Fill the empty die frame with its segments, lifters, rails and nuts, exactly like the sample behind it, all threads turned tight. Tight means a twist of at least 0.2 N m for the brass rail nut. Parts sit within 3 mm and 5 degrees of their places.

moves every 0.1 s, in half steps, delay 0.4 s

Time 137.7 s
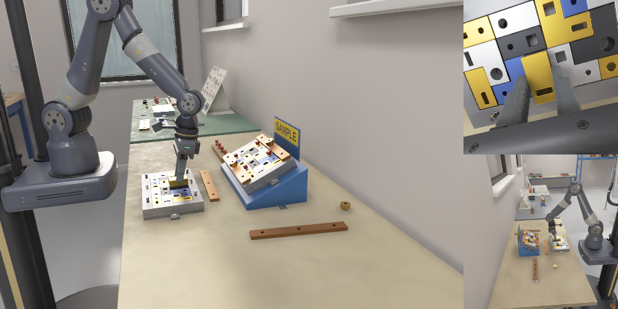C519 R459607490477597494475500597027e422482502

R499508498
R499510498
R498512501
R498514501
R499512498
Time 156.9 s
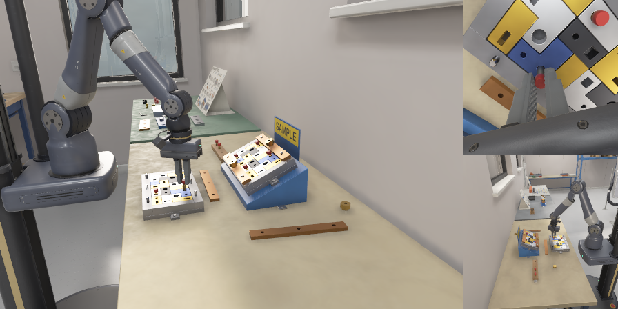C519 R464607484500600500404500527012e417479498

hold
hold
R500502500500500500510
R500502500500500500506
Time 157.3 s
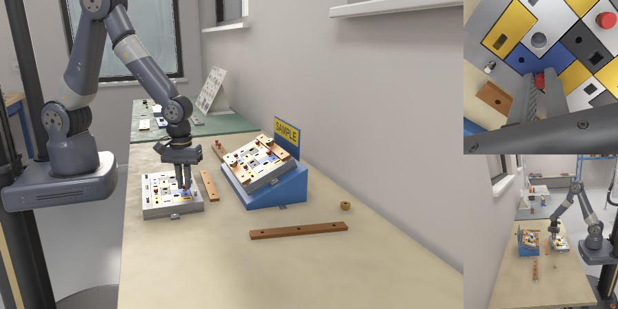C519 R464611484500600500404500527012e420481497

hold
hold
hold
hold
R498474504500500500525
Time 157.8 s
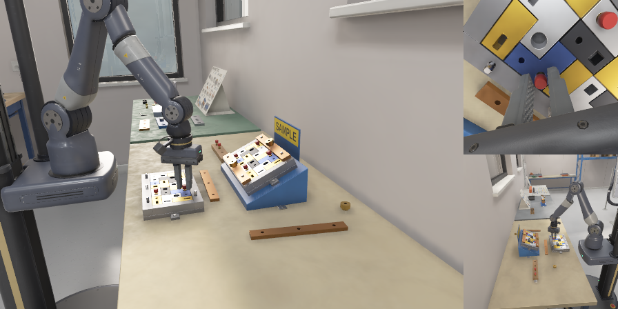C519 R464611484500600500404500527018e420481497

R501452514
R511454554
R520466597
R524482622
R526494628
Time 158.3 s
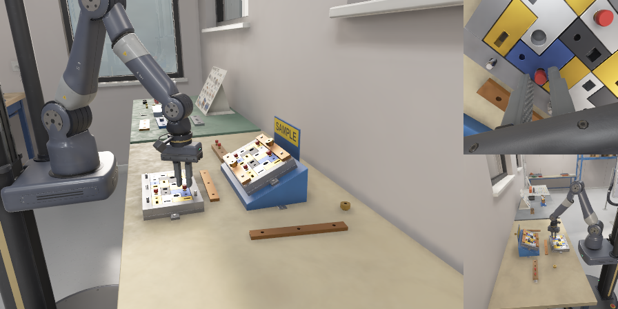C519 R464607485500600500404500527024e418480497

R526500628
R526500628
R524500629
R524500629
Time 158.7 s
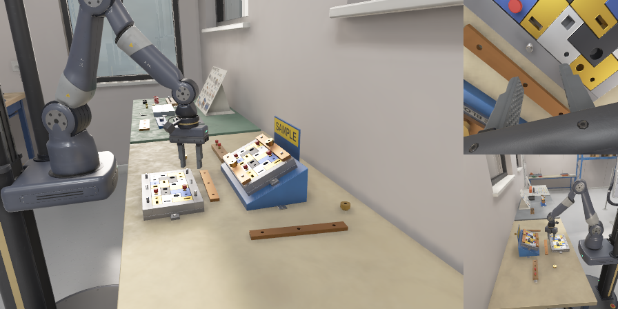C519 R468601506500600499404500526043e414477507

R524500629
R525500626503500500500
R527500627
R526500628
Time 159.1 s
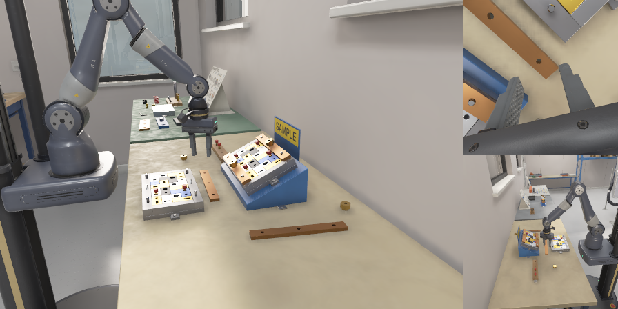C519 R474601534500600499404500527043e418480519

R525500626
R524502622
R522508606
R516514585
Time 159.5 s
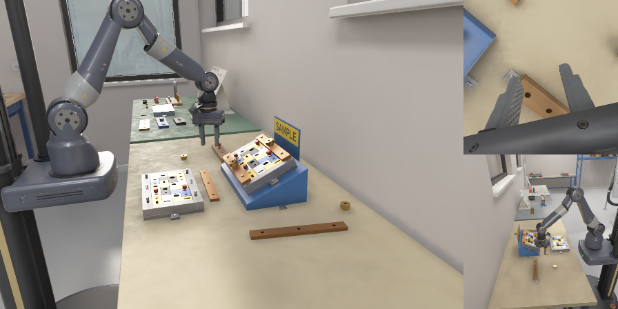C519 R480601562500600499404500527043e423485532

R511520554
R506522531
R501514512
hold
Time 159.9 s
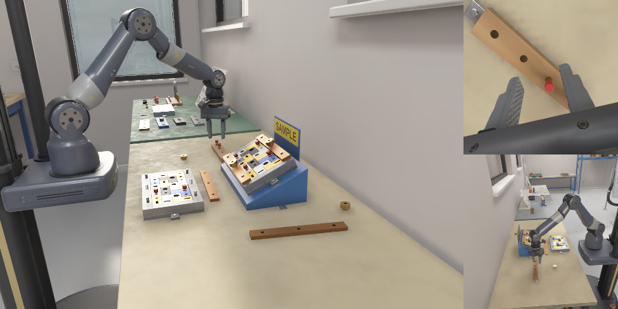C519 R484603586500600499404500527043e427494546

hold
hold
hold
R499496496
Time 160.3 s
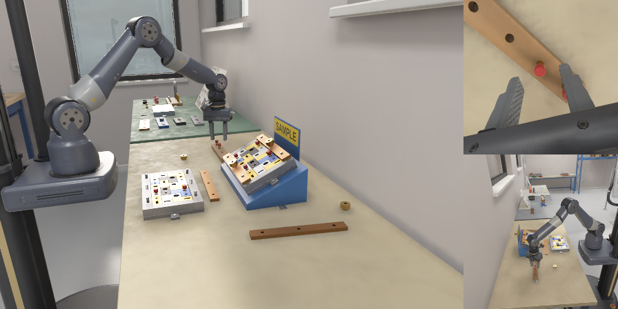C519 R486607593500600500404500527043e430500551

hold
hold
R498498497
hold
hold
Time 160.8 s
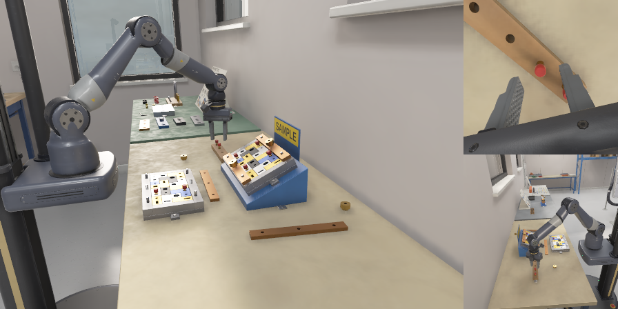C519 R486606593500600500404500527043e430499551

R499512498500500500486
R500524500500500500480
R500528500
R499524498
R498514497
hold
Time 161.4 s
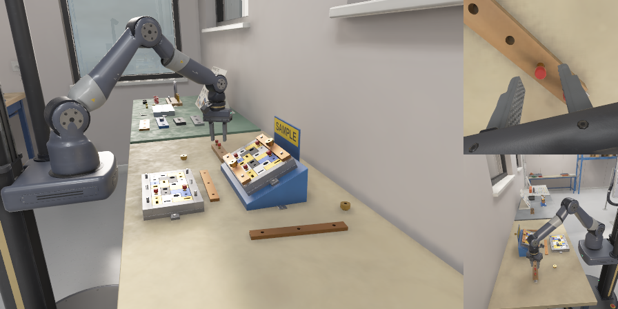C519 R486608593500600500404500527036e430500551

hold
R499498498502500499477
hold
hold
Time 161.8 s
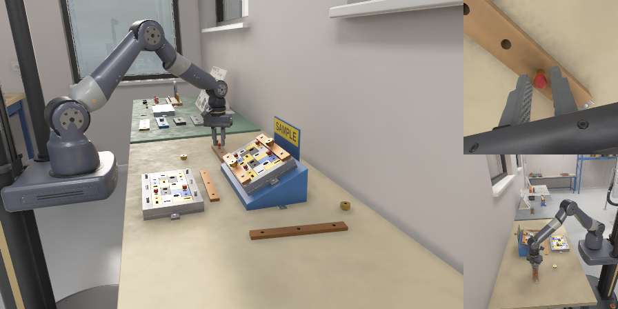C519 R486613593500600500404500527023e432502552

hold
hold
hold
hold
hold
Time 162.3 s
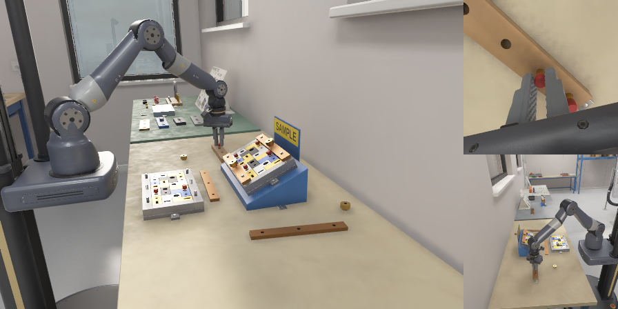C519 R486613593500600500404500527013e432502552

R499488496
R499474496
R498454497
R493442488
R471440452
R449452411
R436470388
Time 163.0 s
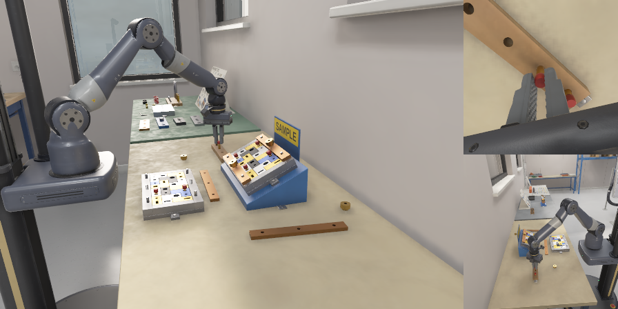C519 R486609593500600500404500527012e431501552

R433488380498500501500
R431498377
R431500377
R429500375
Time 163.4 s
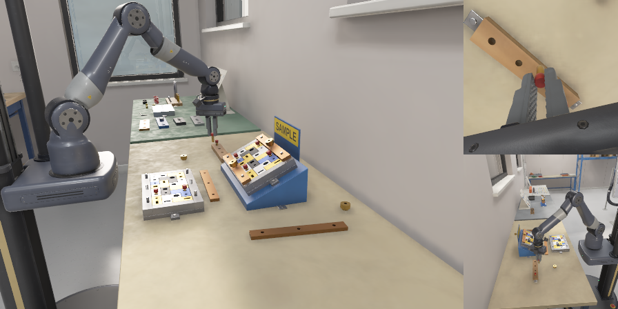C519 R478598580501600501404500527012e424490543

R429500375
R431500377
R431500377
R432500379
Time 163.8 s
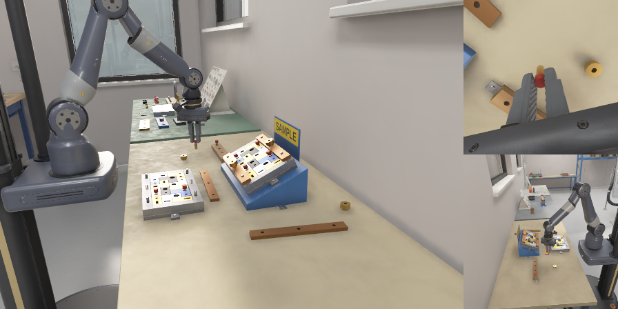C519 R464597554500600501404500527012e413479529

R433502380
R441510394
R454520415
R475528449
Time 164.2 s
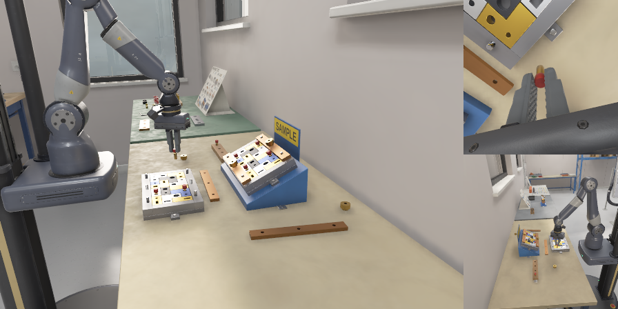C519 R449597527500600501404500527012e400472517

R492534479
R499524496
hold
hold
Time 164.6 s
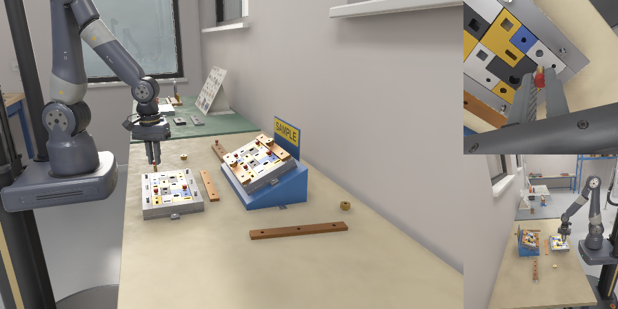C519 R437600507500600501404500527012e392470509

hold
hold
hold
R503502500
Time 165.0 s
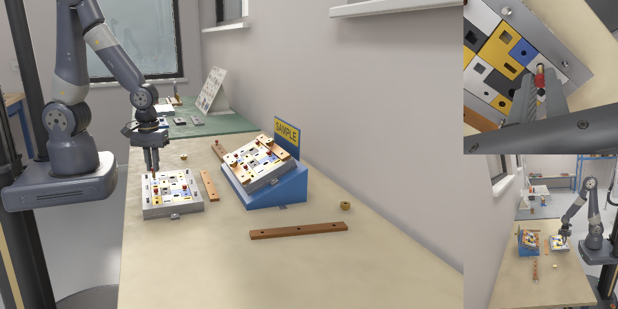C519 R436604506500600500404500526012e397471508

hold
hold
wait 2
R497500500
R497504500
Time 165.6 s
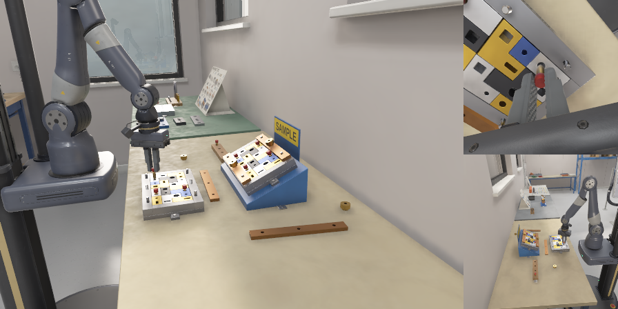C519 R437605506500600500404500526012e398471508

R499506498
R500508500
R500510500
hold
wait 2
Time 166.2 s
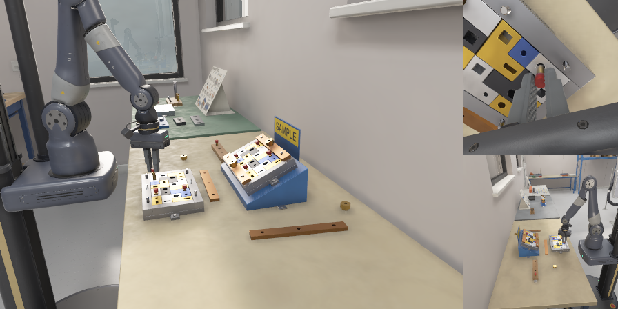C519 R437605506500600500404500526012e399471508

R499510498
R499522498
R500522500
R500514500
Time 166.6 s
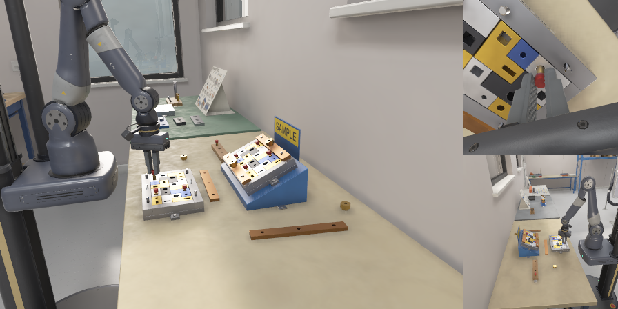C519 R437607506500600500404500526012e401472508

hold
hold
R499504498498500501510
R499504498498500501506
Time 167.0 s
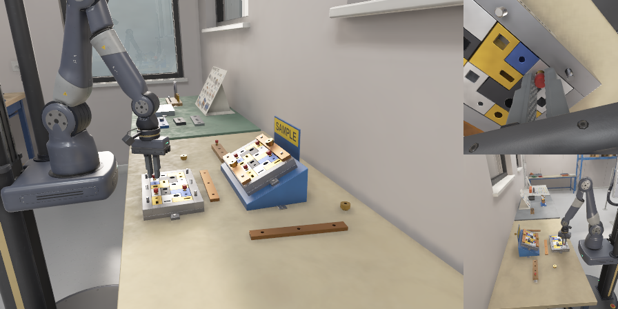C519 R437611506500600500404500526012e405473508

hold
hold
hold
hold
R504474509500500500525
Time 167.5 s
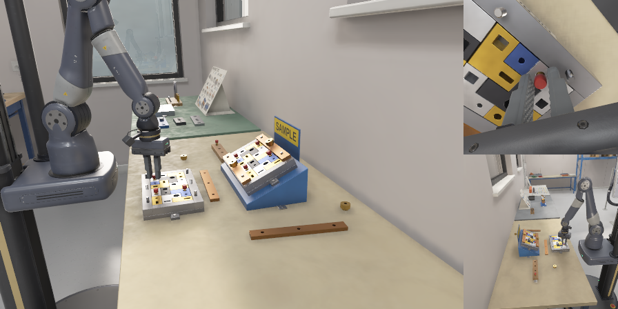C519 R437611506499600500404499526022e406474508

R511452524
R528460564
R548480604
R558494624503500500500
R560498627503500500500
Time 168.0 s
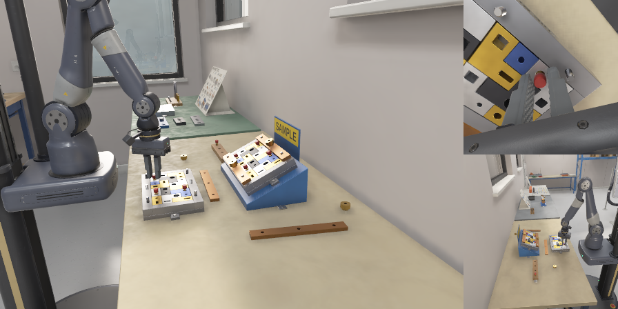C519 R437609506499600500404499526018e404473508

R560500627
R560500630
R560500630
R560500630
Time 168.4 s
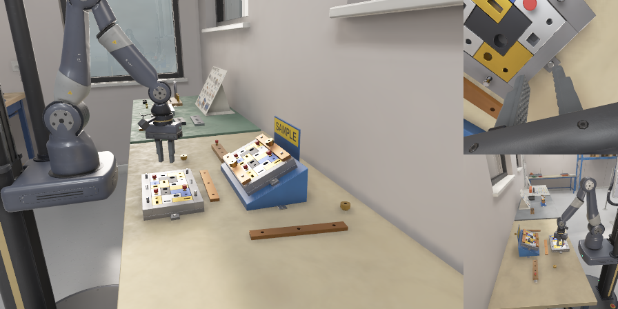C519 R446603526500600499404500526033e403473516

R561502629
R560502627
R560500627
R558500624
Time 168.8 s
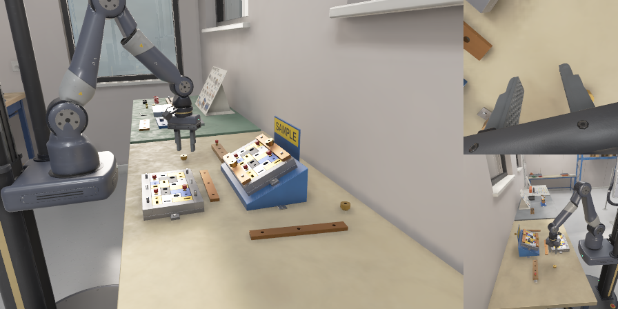C519 R459603554499600499404500526043e412479529

R551502609
R544506592
R531512564
R519516538
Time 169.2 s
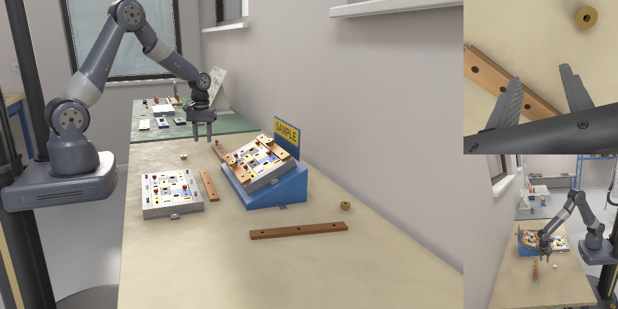C519 R472603582499600499404500526043e421489544

R509510516
hold
hold
hold
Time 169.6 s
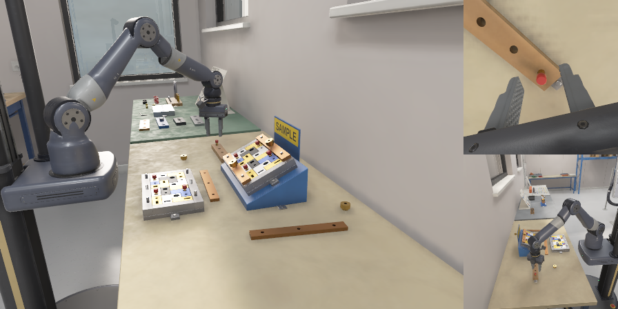C519 R481605603499600499404499527043e428501556

hold
hold
R498498497
R496496495
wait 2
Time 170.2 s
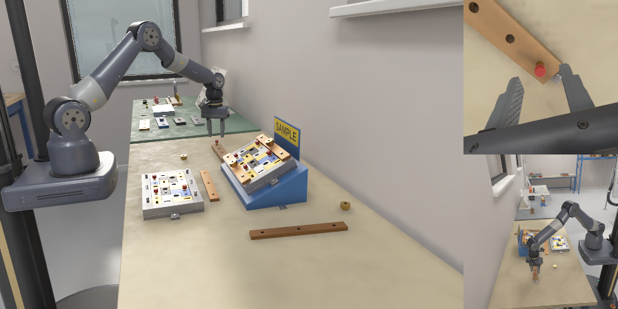C519 R483606605500600500404500527043e429503557

hold
R502510499502500499486
R502524499502500499480
R499528498
R499524498
R499514498
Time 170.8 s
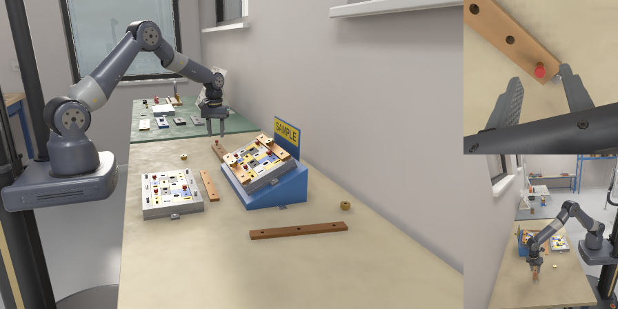C519 R482606605500600500404500527043e429503557

hold
hold
R499496498499500498477
hold
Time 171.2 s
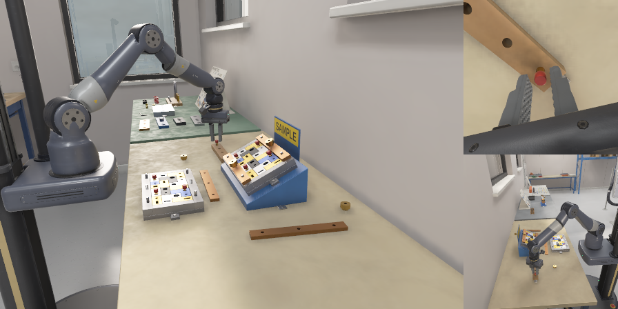C519 R483612605500600500404500527023e430505558

R499498498500500500500
hold
hold
hold
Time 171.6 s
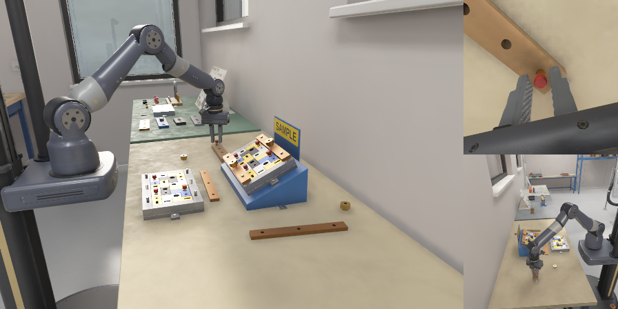C519 R483613605500600500404500527018e430506559

R498488497
R498474497
R499456496
R496442488
R485440449
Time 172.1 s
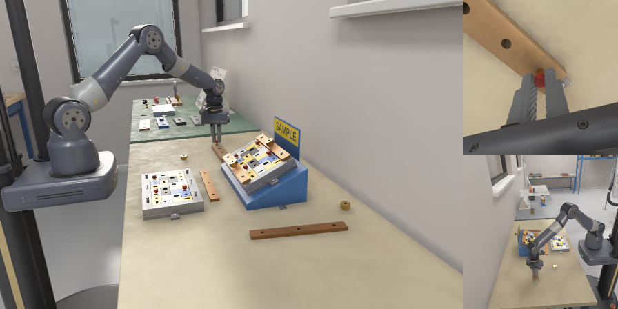C519 R483612605500600500404500527012e430506559

R474448405
R466468378
R464488372
R463498368
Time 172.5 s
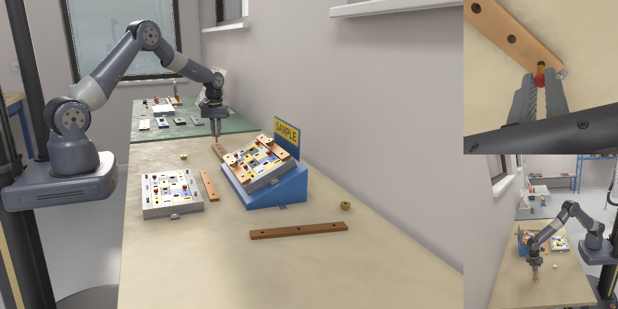C519 R482604604500600500404500527012e428501556

R463498368
R461498364
R463500368
R463500368
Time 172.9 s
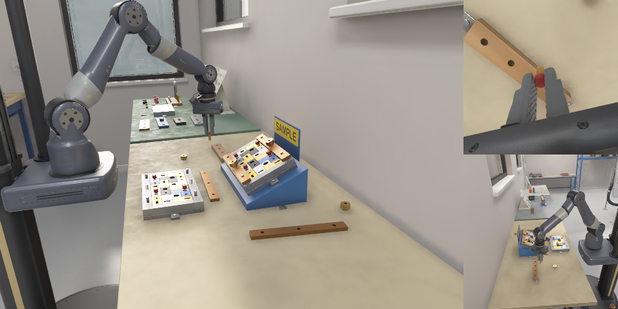C519 R476597580501600500404500527012e421487542

R463500368
R462500366
R465502374
R469510386
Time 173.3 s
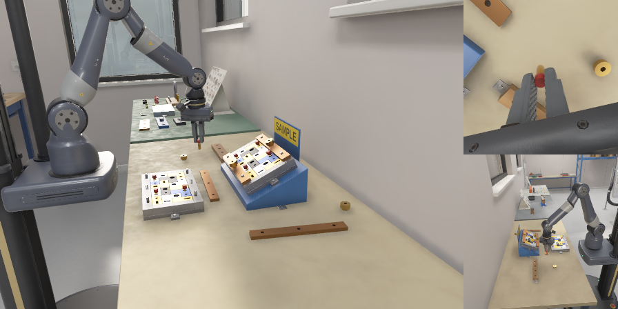C519 R468597552500600501404500527012e413479527

R476520408
R487530445497500500500
R496534478
R501522494
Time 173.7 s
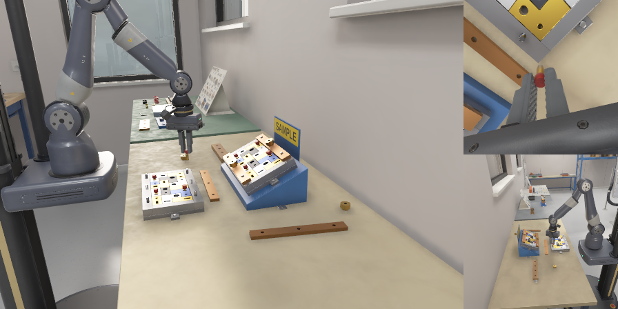C519 R460597524500600501404500527012e407474515

hold
hold
hold
hold
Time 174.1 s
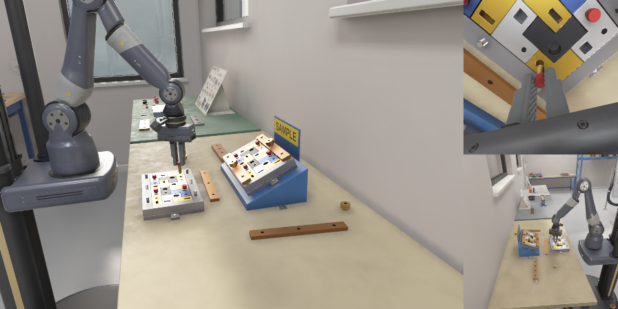C519 R457603511500600500404500527012e409475510

R500500500
R501500502
R501500502
hold
R500500500
hold
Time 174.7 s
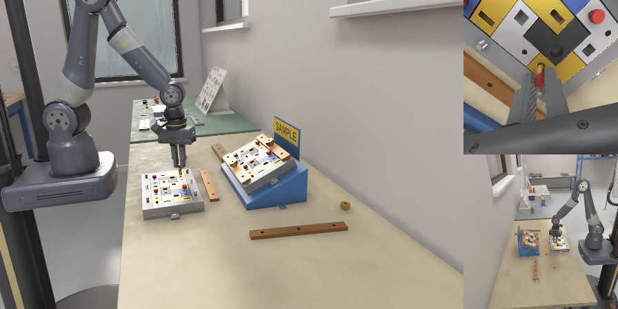C519 R457604511500600500404500527012e410475510

hold
R499500498
R499502498501500502500
R499504498
R499506498
R499508498
R499510498
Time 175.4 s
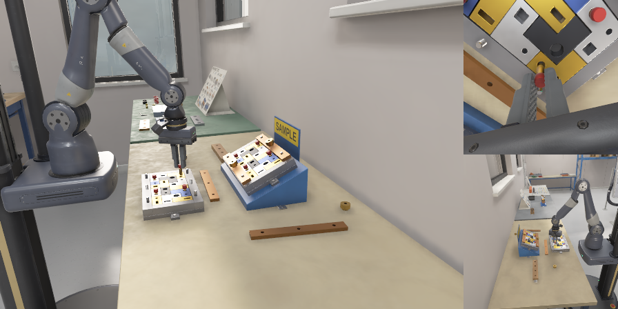C519 R457605511500600500404500527012e410475510

hold
hold
hold
R498510501
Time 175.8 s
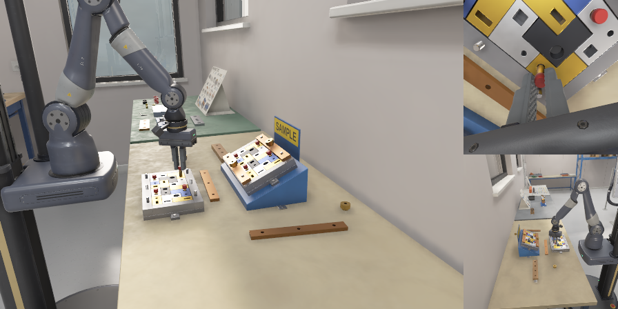C519 R457606511499600500404499527012e412476510

R498522501
R500522500
R500514500
hold
hold
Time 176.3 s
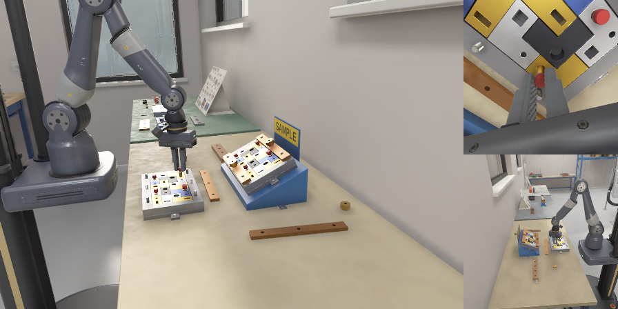C519 R457608511500600500404499527012e413477510

R500504500500500500510
R500504500500500500506
hold
hold
